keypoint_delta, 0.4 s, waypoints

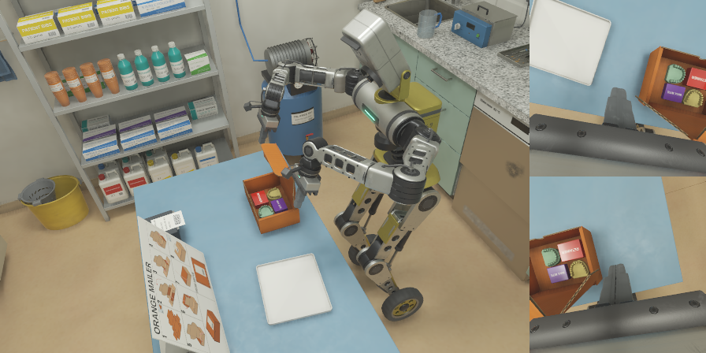R -124 979 1319, -33 94 -8, -27 -2 96, 0. L -5 979 960, -32 94 -15, -30 5 95, 0. Base. Camera 1165, -8 66 75, 99 11 0

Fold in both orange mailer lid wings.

R499500494503500496501500504 L498500506499500504501500496 B500500500
